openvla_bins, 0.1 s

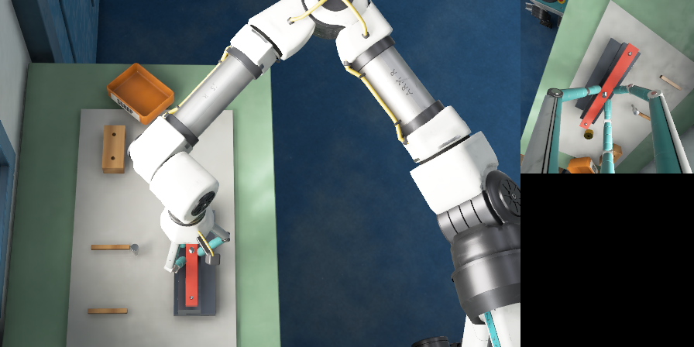R -127 138 1535, -6 40 91, -100 0 -7, 24, tips 0 -20 198, 15 9 198, -14 9 198. Base. Camera 1544, 7 -40 -91

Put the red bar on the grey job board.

128 128 128 128 128 128 7 128 128 128 128 128 128 127 128 128 128 128 128
